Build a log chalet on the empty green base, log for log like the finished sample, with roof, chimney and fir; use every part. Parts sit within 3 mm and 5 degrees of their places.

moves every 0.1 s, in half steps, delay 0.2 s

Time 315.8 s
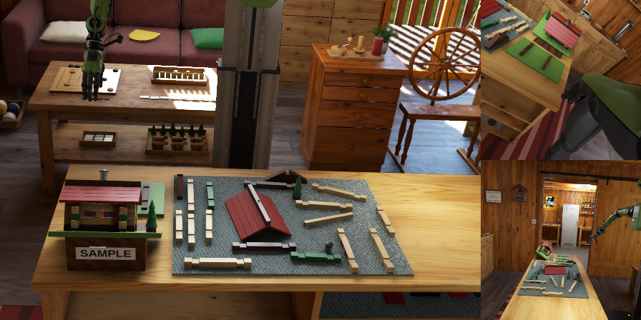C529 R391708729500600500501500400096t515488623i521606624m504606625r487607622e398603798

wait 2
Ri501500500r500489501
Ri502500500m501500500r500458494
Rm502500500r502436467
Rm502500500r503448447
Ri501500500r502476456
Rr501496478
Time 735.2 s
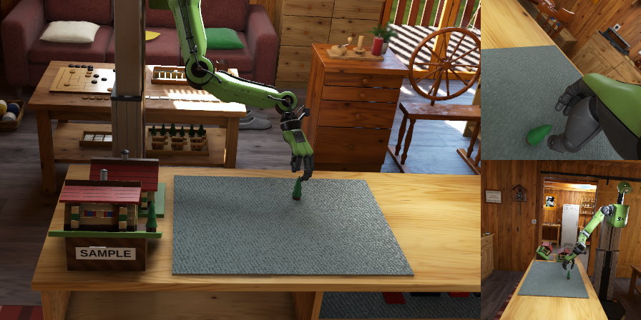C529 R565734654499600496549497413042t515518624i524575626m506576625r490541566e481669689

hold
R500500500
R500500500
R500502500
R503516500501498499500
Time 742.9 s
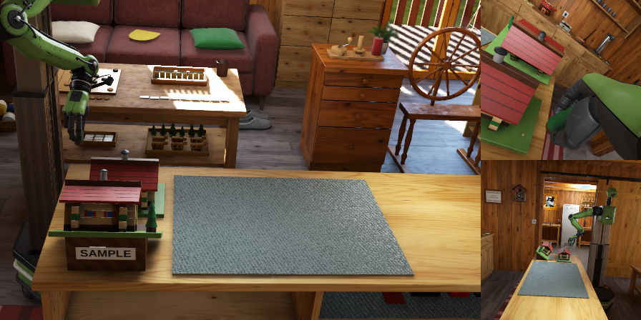C529 R393718656499599485494485401022t514526624i524564625m506564625r490543555e347629654

R510578475513502494500
R505554490509506498500
R500534497504506499500
R500516500
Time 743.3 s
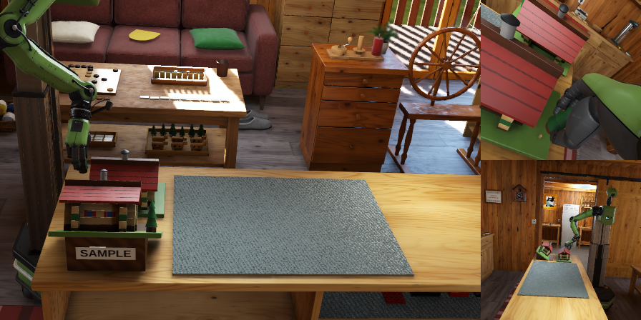C529 R396735649503600495497495400022t514526624i524564625m506564625r490543555e344638659

R500506500500502500500
hold
hold
hold
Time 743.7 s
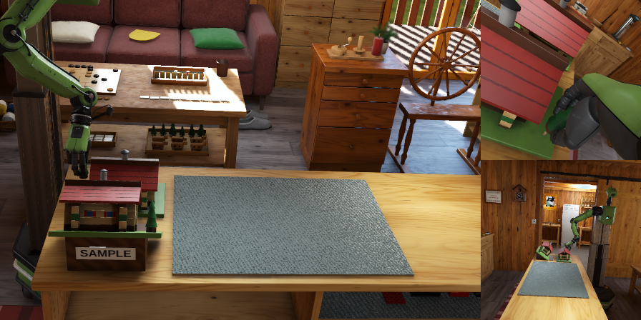C529 R397740648503600496494496400022t514526624i524564625m506564625r490543555e343643662

R500508500e500508500
R500522500e500522500
R500530500e500530500
R500524500e500526500
hold
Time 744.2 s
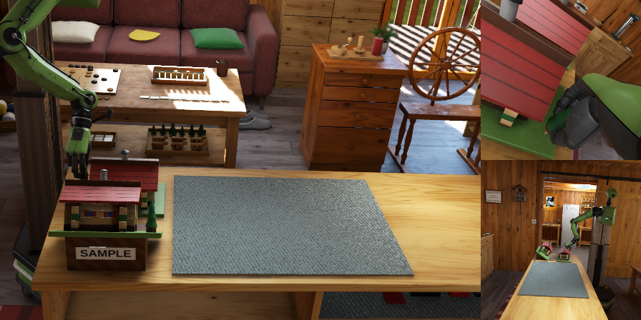C529 R397742648503600496494496400022t514526624i524564625m506564625r490543555e343645663

hold
hold
hold
hold
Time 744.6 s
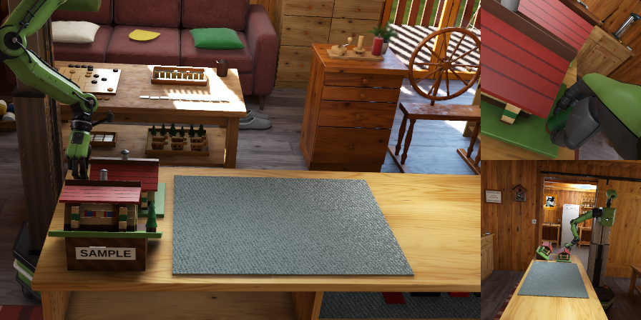C529 R397745648503600496494496400022t514526624i524564625m506564625r490543555e343648662

R501502501501498501500
R500502503501494501500
R500502503501496501500
R500506500
R500508500
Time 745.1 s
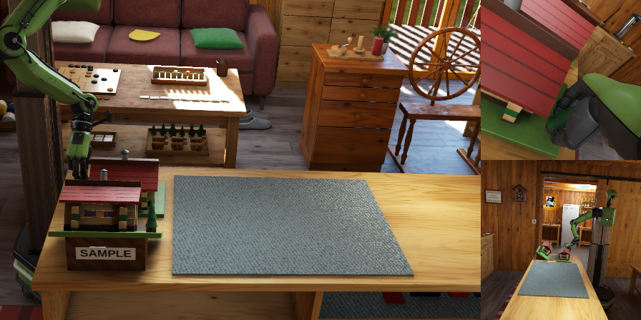C529 R397745648502600497496497400022t514526624i524564625m506564625r490543555e343648662

R500510500500502500500
R500510500500502500500
R500510500500502500500
R500508500500502500500
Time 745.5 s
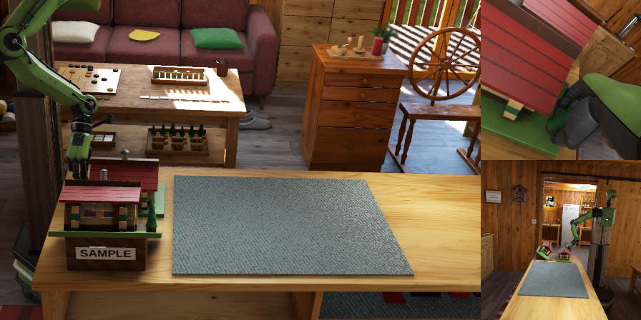C529 R397746648502600497496497400022t514526624i524564625m506564625r490543555e343649663

R500508500500502500500
R500506500
hold
hold
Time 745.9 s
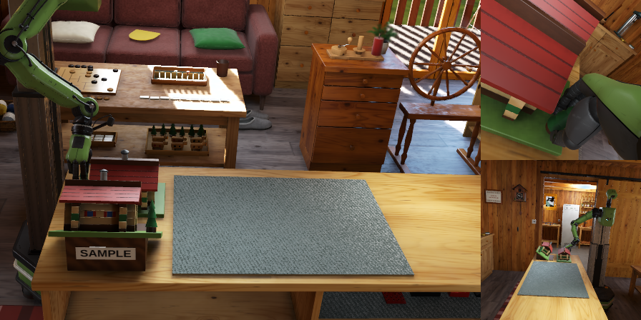C529 R397748648502600498494498400022t514526624i524564625m506564625r490543555e343651665

R500502500t502507499i499494499m501498500
Rt500502500i500499500m500499500
Rt500499500i500501500m500501500
Rt500498500i500502500m499502500
Rt500497500i500503500m500504500
Rt500497500
hold
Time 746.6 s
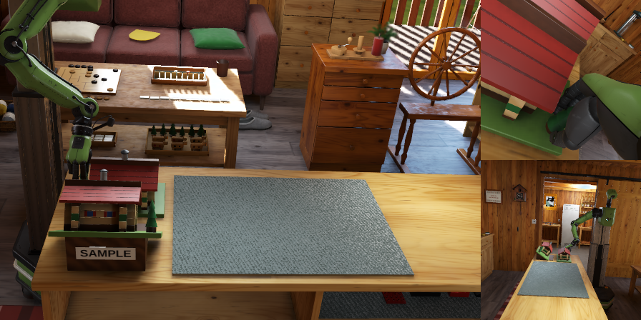C529 R397749648501600498494498400026t513525624i524566626m506565625r490543555e343652665

Rt501500500i500502500m500502500r500498504
R500498500t501497500i500506500m500505500r500499505
R500488500499498501500t501496500i499507500m500507500r500499505
R500476500497494500500r500499506
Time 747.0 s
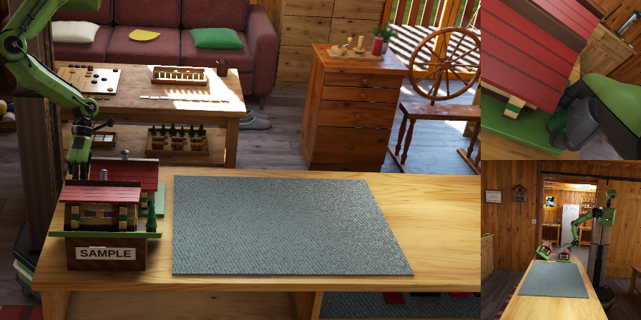C529 R397749648501600498494498400031t514522624i524568626m506569625r490543556e343652665

R499466501499492499500m501503500r500499505
R499458501497490497500r500499504
R499448501497488497500r500499502
R501440501497488497500
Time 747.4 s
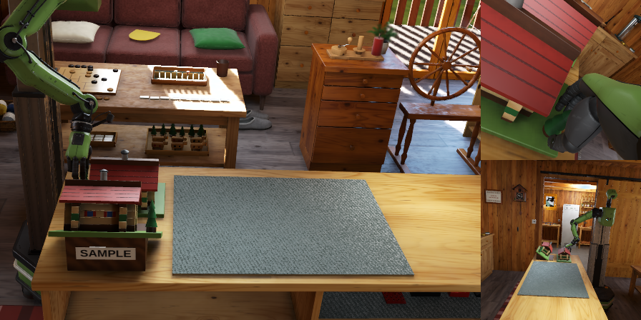C529 R397745648502600497497497400041t514519624i523575626m506575625r490541563e343647662

R504440504493494495500r500500501
R502446511492504494500t501495500i500505500m500505500
R489458526491522490500t501486500i500514500m500514500
R468464540491540487500t500479500i500521500m500521500
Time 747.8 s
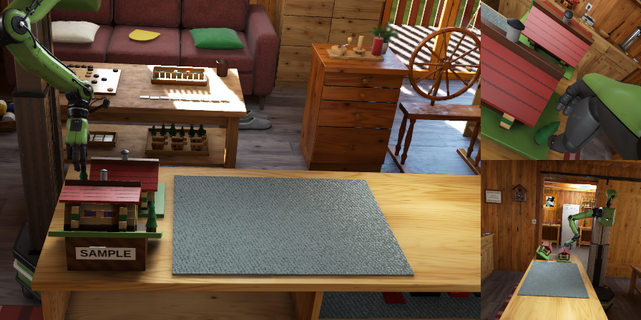C529 R397732648505600494505494400042t514518624i523575626m507576625r490540566e351631652

R442464558491554487500t500479500i500522499m500522500
R423462567492558488500t500485499
R422464568493556493500
R432468559494548497500
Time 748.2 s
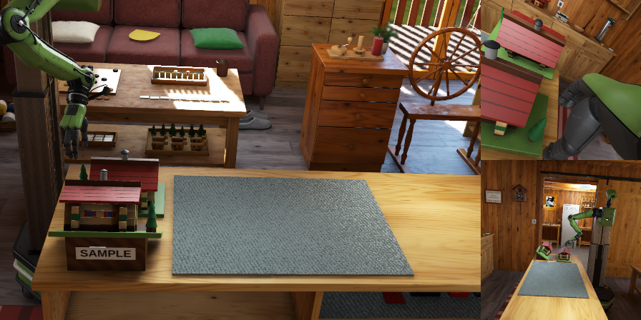C529 R391724656510598485479488403082t515499625i523596626m507596626r490540566e347633654

R451476544496534498500t500499500
R469486528499520499500
R484494515500510500500
hold
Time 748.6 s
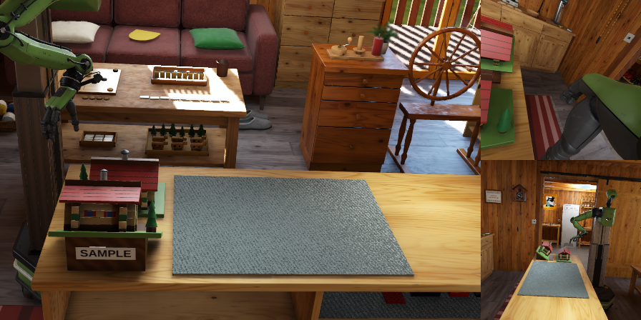C529 R377717668508597478447486416096t515491624i523602625m507602625r490540566e334640663

hold
hold
hold
hold
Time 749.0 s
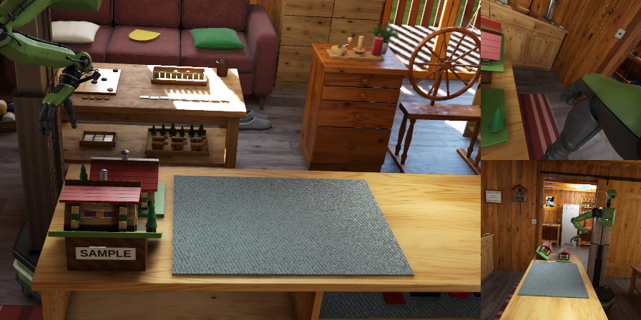C529 R375716669508597478444486419096t515491624i523602625m507603625r490540566e332641665

hold
hold
hold
hold
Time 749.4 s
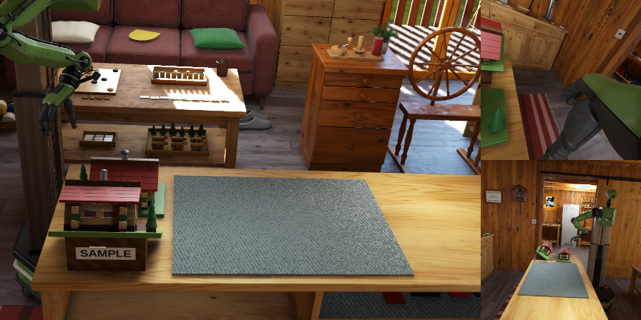C529 R375716669507597478444486419096t515491624i523602625m507603625r490540566e332641665

hold
hold
hold
hold
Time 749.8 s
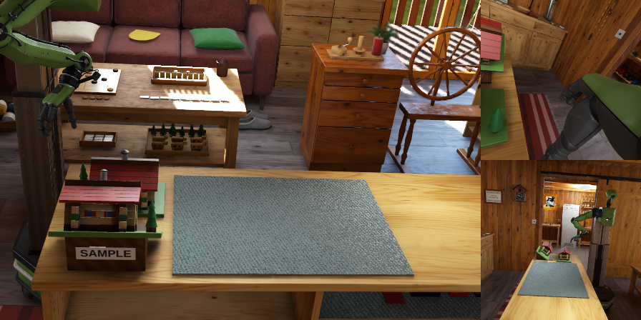C529 R375716669507597478444486419096t515491624i523602625m507603625r490540566e332641665

done
